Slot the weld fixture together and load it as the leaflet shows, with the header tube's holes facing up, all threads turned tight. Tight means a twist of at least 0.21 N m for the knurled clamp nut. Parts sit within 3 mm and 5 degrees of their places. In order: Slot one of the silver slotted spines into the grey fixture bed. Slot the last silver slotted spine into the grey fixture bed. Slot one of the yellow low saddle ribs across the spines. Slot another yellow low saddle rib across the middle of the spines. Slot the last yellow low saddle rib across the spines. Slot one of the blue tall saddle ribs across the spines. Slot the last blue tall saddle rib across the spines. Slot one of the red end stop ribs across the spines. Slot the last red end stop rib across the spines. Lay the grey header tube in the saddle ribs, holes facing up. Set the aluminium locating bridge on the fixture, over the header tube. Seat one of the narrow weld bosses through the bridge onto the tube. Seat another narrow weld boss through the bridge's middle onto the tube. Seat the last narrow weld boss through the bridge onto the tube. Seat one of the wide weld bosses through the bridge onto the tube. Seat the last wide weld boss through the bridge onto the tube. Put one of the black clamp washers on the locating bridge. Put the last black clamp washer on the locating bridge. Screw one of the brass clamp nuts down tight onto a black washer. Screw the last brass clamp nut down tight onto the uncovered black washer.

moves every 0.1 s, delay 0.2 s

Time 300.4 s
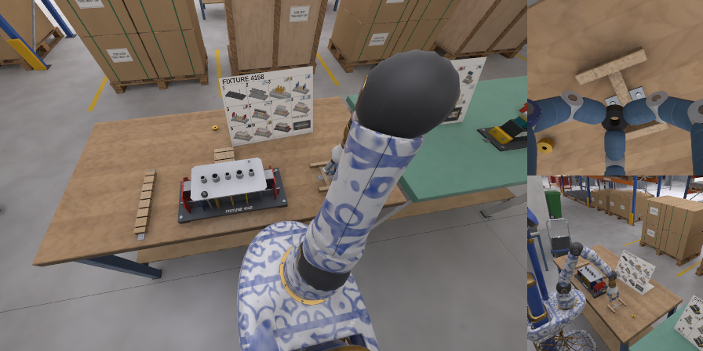C556 R566649357501600500425500566017t500483632i514508632m486508631e540532301

R445484504500497501500
R444485504500497501500
R444486505
R444486505499498500500
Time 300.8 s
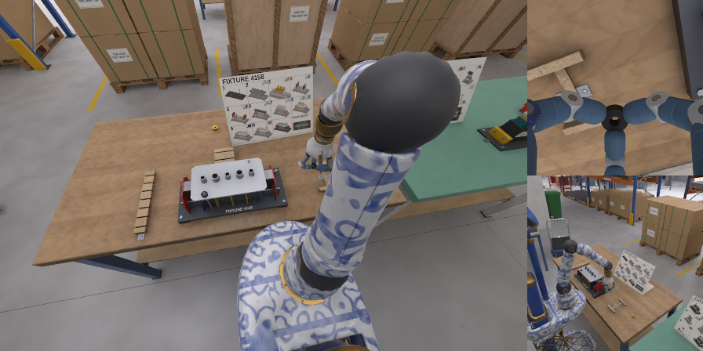C556 R543642358500600501422500563017t500483632i514508632m486508631e534530294

R444486505499497500500
R444488505500497501500
R444489505500497501500
R445490505500497501500
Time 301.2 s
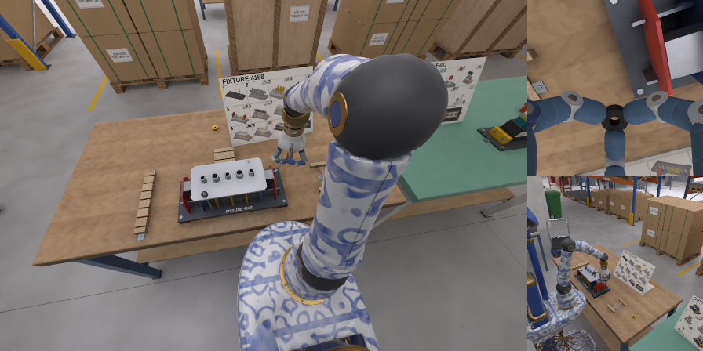C556 R520636360501600500420501560017t500483632i514508632m486508631e530529292

R448493505
R455498503500498501500
R465503502
R477508502
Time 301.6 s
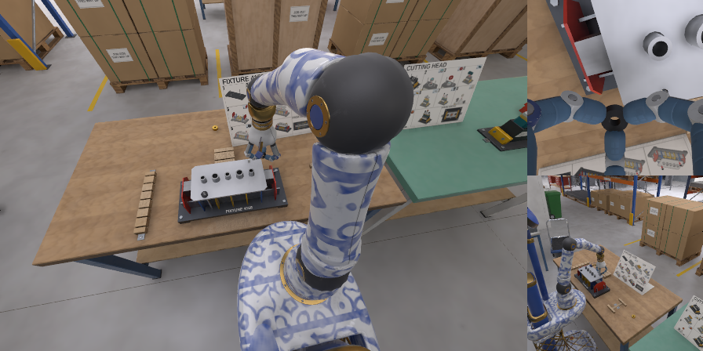C556 R497632361501600500418501558017t500483632i514508632m486508631e524530295

R488513501
R496513500
R500508500i495496496m504498498
hold
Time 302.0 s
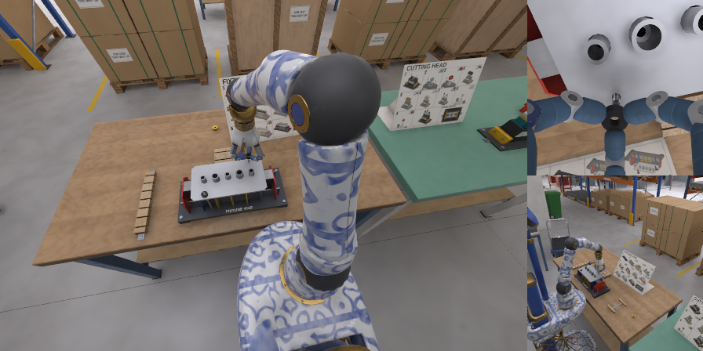C556 R486635362501600500417501556017t500483632i514508632m486508631e520532300

hold
hold
R500500501
R500502502500499500500
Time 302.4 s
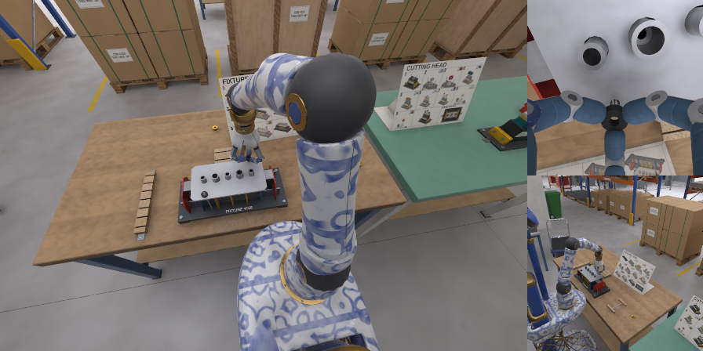C556 R486637362500600500417500556017t500483632i514507632m486508632e520533301

R500504503499499500500
R500505503
R500505502
R501504500
